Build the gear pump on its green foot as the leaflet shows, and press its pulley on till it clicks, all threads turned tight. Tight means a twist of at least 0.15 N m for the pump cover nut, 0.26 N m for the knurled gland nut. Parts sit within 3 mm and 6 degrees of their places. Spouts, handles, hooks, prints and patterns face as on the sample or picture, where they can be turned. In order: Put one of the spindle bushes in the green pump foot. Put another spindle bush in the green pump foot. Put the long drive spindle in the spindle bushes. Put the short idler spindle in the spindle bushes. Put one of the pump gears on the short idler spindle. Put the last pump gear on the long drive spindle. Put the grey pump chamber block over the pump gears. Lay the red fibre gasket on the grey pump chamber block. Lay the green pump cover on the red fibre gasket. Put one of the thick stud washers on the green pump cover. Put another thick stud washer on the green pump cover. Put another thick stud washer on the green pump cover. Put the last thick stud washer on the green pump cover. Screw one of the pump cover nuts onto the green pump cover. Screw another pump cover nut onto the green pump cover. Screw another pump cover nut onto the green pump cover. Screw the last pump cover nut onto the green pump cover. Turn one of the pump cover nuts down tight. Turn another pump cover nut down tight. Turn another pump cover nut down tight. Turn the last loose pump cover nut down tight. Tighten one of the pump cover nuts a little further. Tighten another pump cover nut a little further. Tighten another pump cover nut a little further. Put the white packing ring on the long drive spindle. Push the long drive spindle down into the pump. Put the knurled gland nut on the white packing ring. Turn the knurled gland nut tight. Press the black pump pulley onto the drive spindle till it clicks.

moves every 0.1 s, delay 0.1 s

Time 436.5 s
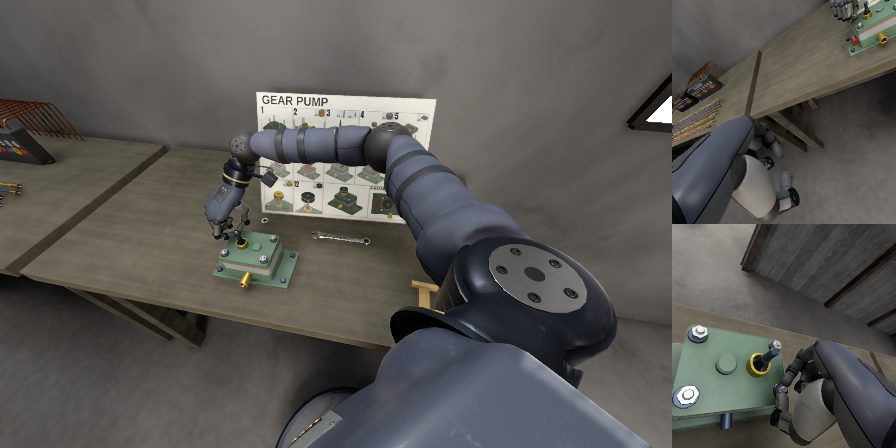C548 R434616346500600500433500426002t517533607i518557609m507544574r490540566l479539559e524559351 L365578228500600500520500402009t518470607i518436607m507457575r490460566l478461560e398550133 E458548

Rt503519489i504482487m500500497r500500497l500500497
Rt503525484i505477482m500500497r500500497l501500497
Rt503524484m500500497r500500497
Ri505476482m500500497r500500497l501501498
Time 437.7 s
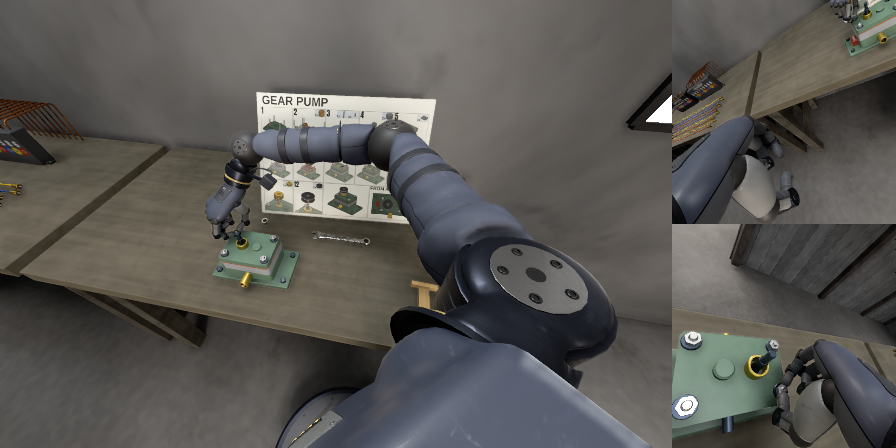C548 R434616346500600500423500436001t516534607i519558609m507544564r490541557l479541552e528558352 L365578228500600500520500402009t518470607i518436607m507457574r490460566l478461560e398550134 E458548

R500502502500517500500
R500502502500511500500
Ri505475481r500501499
R500502501
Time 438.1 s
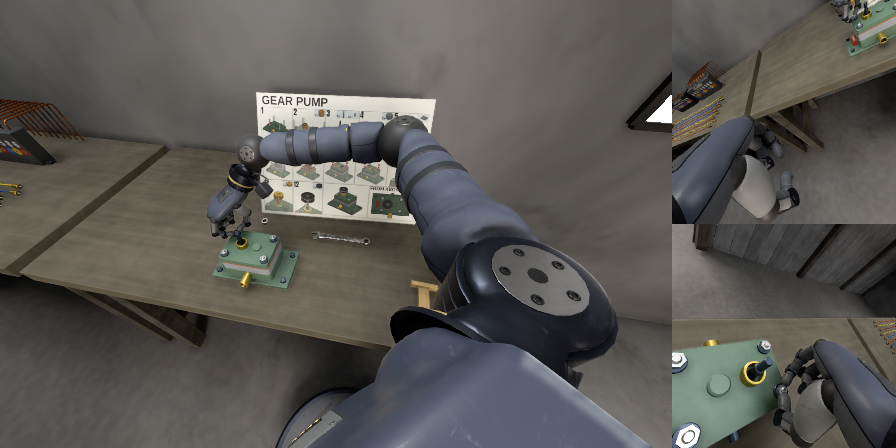C548 R434616346500600500413500450002t515534607i519558609m507545562r490542556l478542551e531557352 L365578228500600500520500402009t518470607i518436607m507457574r490460566l478461560e398550134 E458548

hold
hold
R500502501500497500500e497499500
R500502501500492500500e493499500
R500502501499493500500 Le500500500
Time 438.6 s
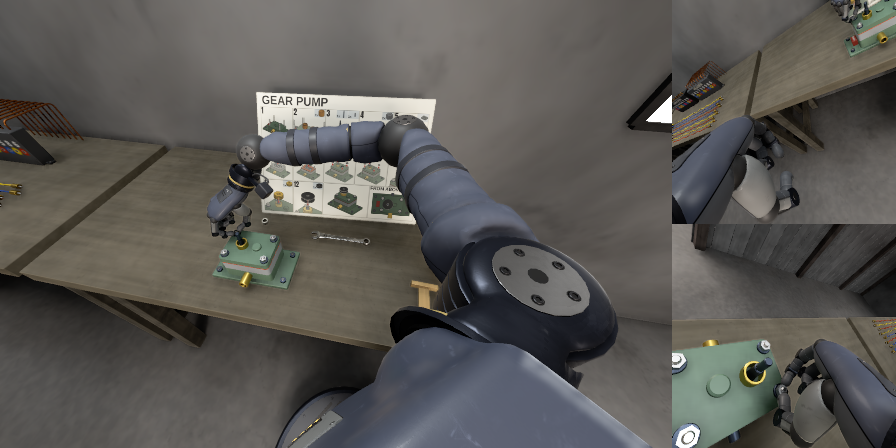C548 R434616346500600500415500447002t515534607i519558609m507545562r490543556l478542551e530556352 L365578228500600500520500402009t518470607i518436607m507457574r490460566l478461560e397550134 E458548

hold
R501502501500505500500
R501502501500512500500
R501502501500514500500
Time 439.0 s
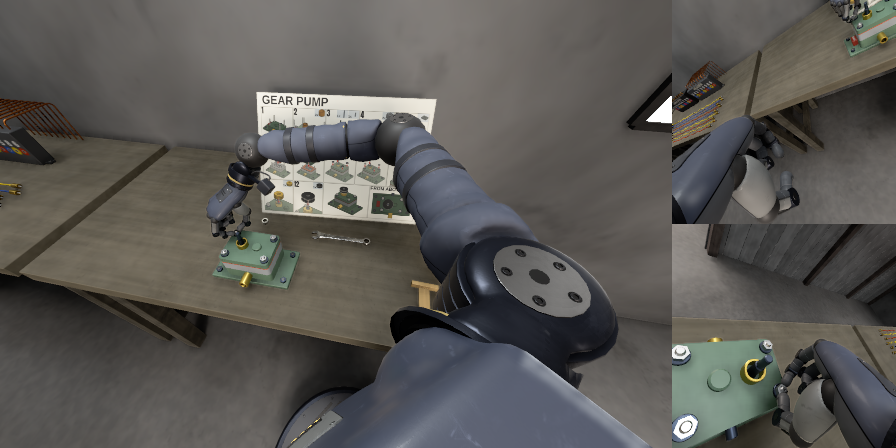C548 R434616346500600500415500447002t515534607i519557609m507545562r490543556l478542551e531555352 L365578228500600500520500402009t518470607i518436607m507457574r490460566l478461560e398549134 E458548

R500502501500511500500
R500502501500507500500
hold
R500502501500502499500t508525482
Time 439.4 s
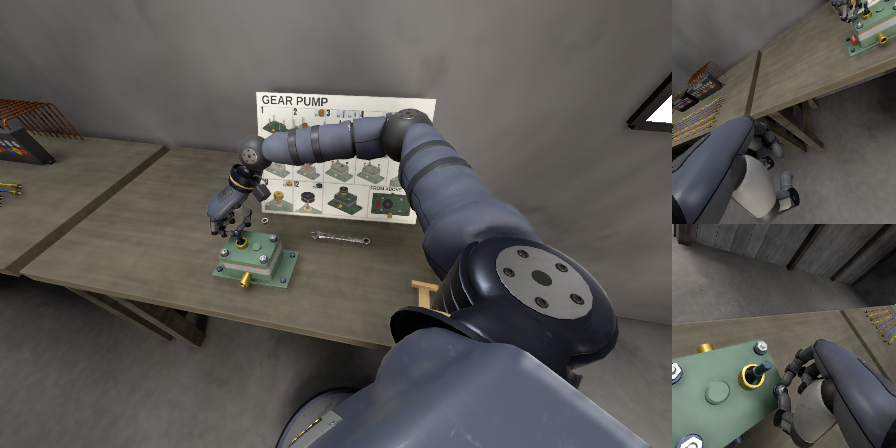C548 R434616346500600500409500458002t514534607i519558610m507545562r490543556l478542551e532554352 L365578228500600500520500402009t518470607i518436607m507457574r490460566l478461560e397549134 E458548

hold
R500502501500501500500
hold
Rt506520488i504480486
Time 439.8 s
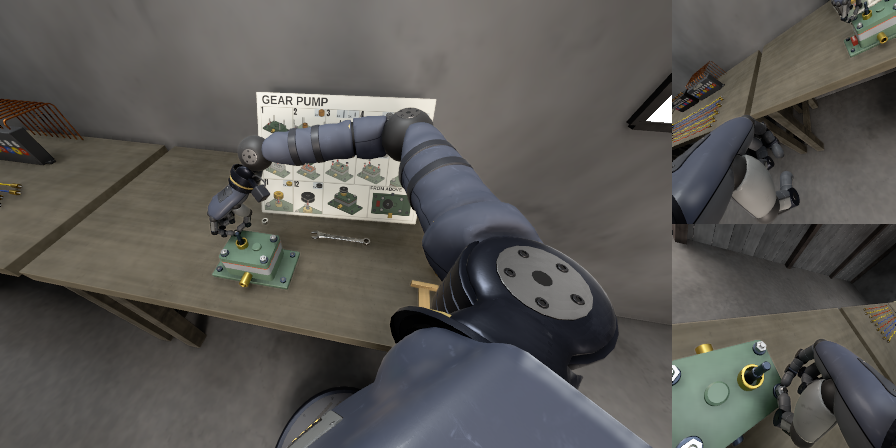C548 R434616346500600500409500459002t515534607i519557609m507545562r490543556l478542551e532553352 L365578228500600500520500402009t518470607i518436607m507457574r490460566l478461560e398549134 E458548

Rt502507496i501492496
Rt500499500i500501500
R500501501t500498500i500502500
Rt500496500i500504500
Rt501494500i499507499m500499504r500499503l501499503
